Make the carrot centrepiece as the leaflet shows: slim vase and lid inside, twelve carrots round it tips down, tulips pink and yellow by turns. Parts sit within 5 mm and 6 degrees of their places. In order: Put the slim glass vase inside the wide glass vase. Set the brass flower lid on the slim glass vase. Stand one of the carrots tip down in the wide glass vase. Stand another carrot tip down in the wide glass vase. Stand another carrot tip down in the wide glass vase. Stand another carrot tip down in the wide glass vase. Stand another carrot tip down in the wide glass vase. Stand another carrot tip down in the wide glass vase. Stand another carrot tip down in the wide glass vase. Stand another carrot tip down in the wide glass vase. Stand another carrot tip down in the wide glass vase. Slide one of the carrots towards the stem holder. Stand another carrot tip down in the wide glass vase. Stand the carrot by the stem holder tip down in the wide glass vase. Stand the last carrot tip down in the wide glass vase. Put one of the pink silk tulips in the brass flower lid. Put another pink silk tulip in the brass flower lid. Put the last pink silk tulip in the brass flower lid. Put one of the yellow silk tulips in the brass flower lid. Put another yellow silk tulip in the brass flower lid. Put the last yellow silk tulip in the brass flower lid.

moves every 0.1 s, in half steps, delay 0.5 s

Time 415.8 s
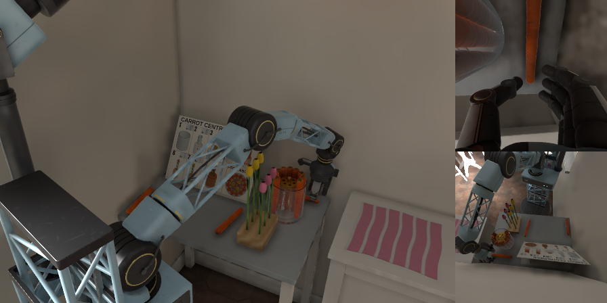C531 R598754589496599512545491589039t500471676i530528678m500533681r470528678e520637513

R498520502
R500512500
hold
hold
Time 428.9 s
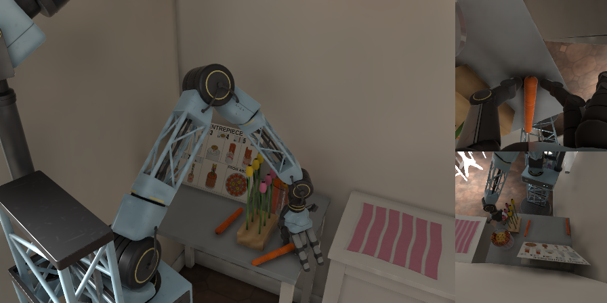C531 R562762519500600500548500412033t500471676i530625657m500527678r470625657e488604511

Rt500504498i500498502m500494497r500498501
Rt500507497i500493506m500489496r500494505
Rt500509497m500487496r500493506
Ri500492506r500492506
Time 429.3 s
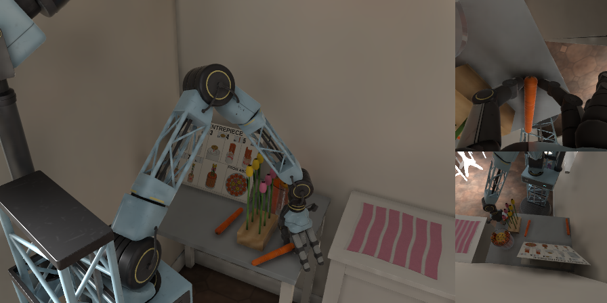C531 R562762519500600501548501412024t500474676i530625657m500522679r470625657e488604510

Ri500492506m500489497r500492506
Ri500492506r500492506
R500500498i500492505r500492505
R501488494497502505500t500508498i500492505m500490497r500492505
R500472490493506509500i500492505r500492505
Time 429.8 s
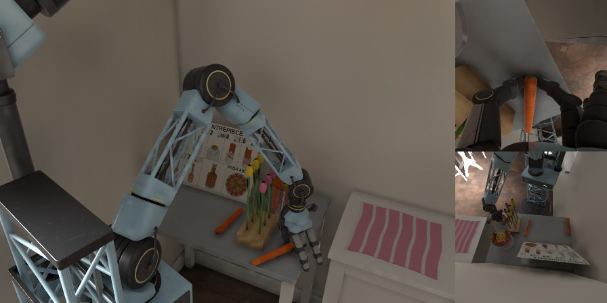C531 R562762519500600501548501412022t500475676i530620661m500520677r470620661e488604510

R500460490492508514500i500492505r500492505
R498458488491506516500i500492505r500492505
R496458487493506516500i500494503r500494503
R491460483493506516500t500507498
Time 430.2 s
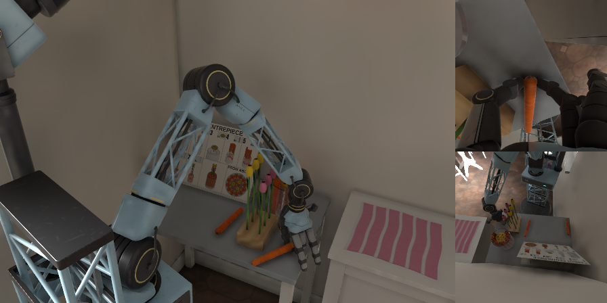C531 R562762519500600501548501412022t500475676i530611668m500520678r470611668e488604510

R489460482493508516500
R486464480493508516500i500498501m500490496r500498501
R484466480493508516500
R482468479495508515500
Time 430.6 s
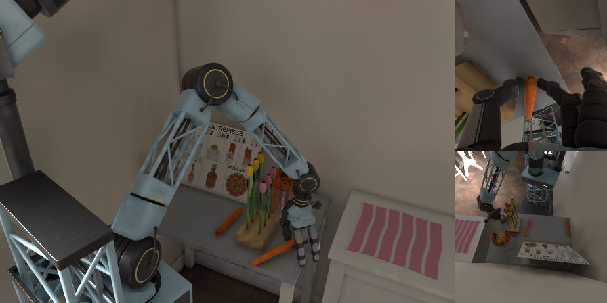C531 R562754516490599495544500410022t500475676i530600674m500520678r470600674e487603511

R480470477495508515500
R477470476495508515500
R476470478495508515500
R476474478495508515500
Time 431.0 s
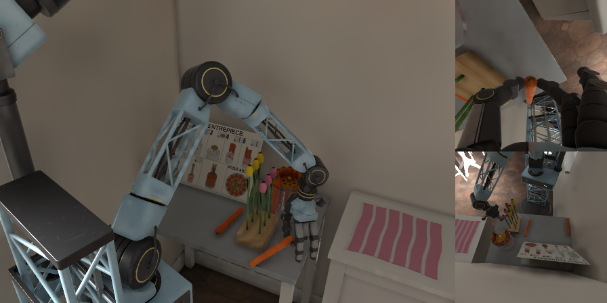C531 R559746513479597492539500408021t500476676i530597676m500520678r470597676e486602509

R474476476497508515500
R474472476498510511500
R478452479500508500500e468466479
R483432487503504485500
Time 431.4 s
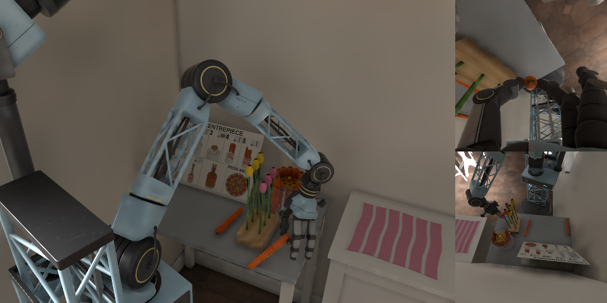C531 R555740508471595490534500406021t500476676i530596676m500520678r470596676e486600508

R487418494506502475500
R491414495507502470500
R496416501507498470500
R497424509507494472500e428440415
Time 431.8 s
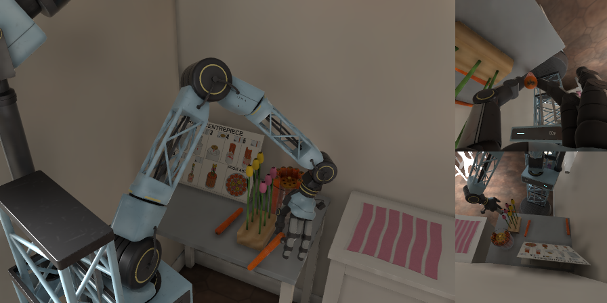C531 R549734504462592490527501404020t500476676i530596676m500520677r470596676e486598505

R498428514508492474500e445446404
R503428528506486479500e463454403
R510424557505470483500e476472435
R517426586502454489500
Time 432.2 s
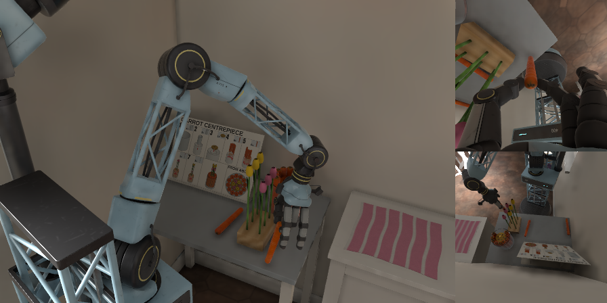C531 R547719502476597494525500403019t500477676i530596676m500519677r470596676e471584493

R518432604501446496500
R521438608500442498500
R523440610500440500500
R521442610500440502500
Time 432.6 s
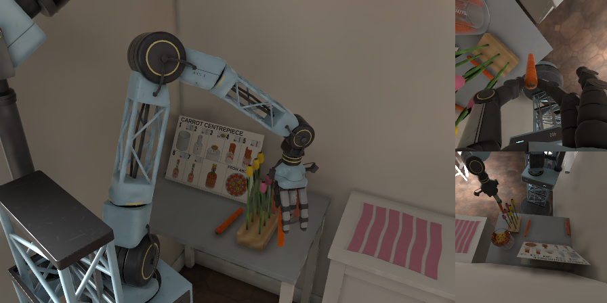C531 R547701506496600500534501406019t500477676i530596676m500519677r470596676e457571471

R521440610502442502500
R521442606502444500500
R518448594502450500500
R515460576500460500500
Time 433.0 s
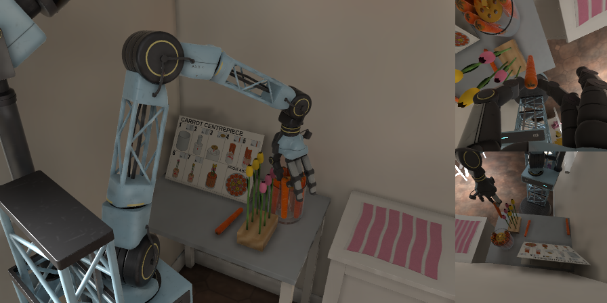C531 R551688525500600499563499423020t500476676i530596676m500520677r470596676e458572475

R513472551500472500500
R506484532502484500500
hold
hold
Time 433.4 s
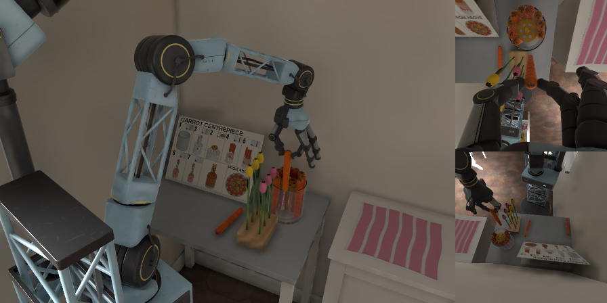C531 R555676548500600499590500456021t500476676i530596676m500520677r470596676e463577484

hold
R501498504492500501500
R501496508482500501500t500511496i500501499m500485495r500500499
R502498514480500500500t500513495i500500499m500481493
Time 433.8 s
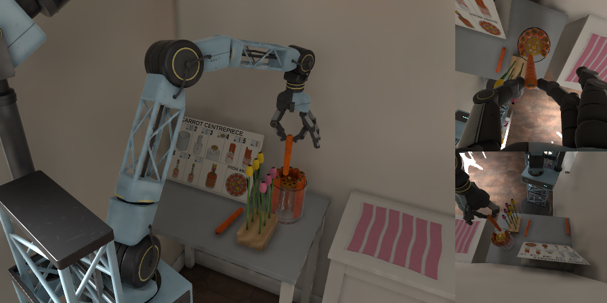C531 R558670560500600499597500477021t500476676i530596676m500520677r470596676e468581490

R500498510482500501500t500514495m500480493
R500496502488500500500i500499500
Rr500499501
R498500500500500500500
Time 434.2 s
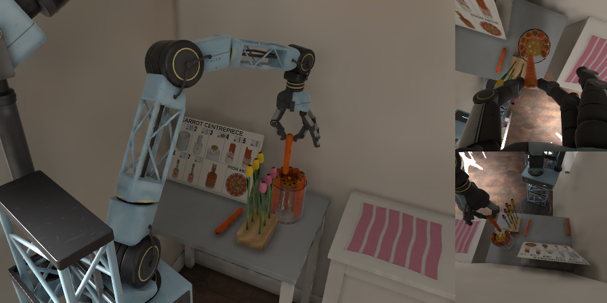C531 R558669560500600498597500478021t500476676i530596676m500520677r470596676e468582491

hold
R498500500
R487504496502500498500
R477510494503500495500
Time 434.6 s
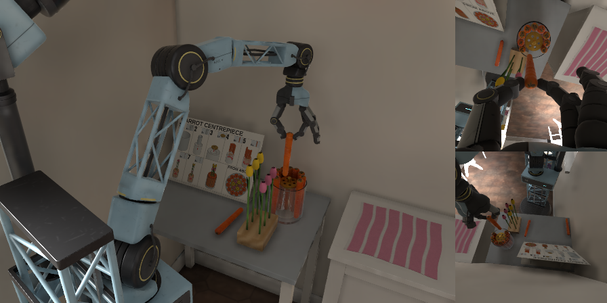C531 R558669562500599486597497478020t500477675i530595676m500520678r470596675e470587499

R479516494
R493522497
R502532500
R500538500
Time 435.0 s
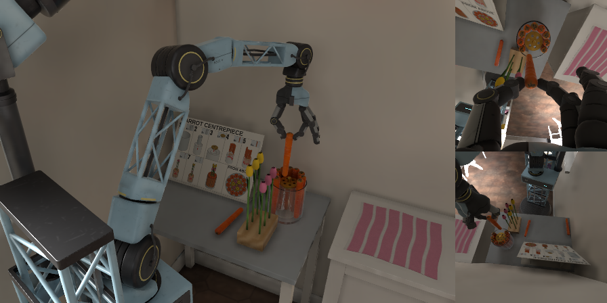C531 R558669562500599485597497478020t500477675i530595676m500520678r470595676e470587499

R498546500502500500500
R500554502
R500564500
R498572500
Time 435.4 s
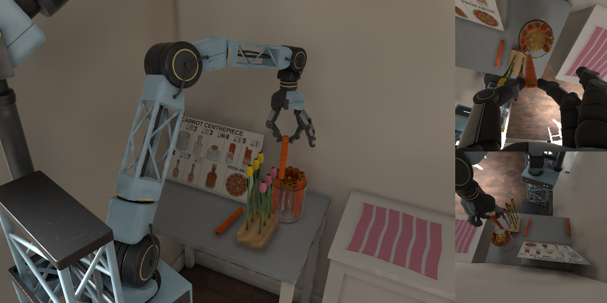C531 R554672561502599487597495478020t500477675i530595676m500520678r470594676e466584496

R498580500
R500584500
R500586500e505522530
R500584500
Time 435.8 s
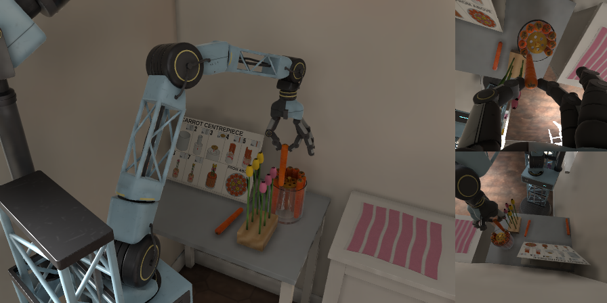C531 R555682561502599487597495478020t500477675i530595676m500520678r470594676e467586498

R498578500
R500568500
R500546500
R500526500
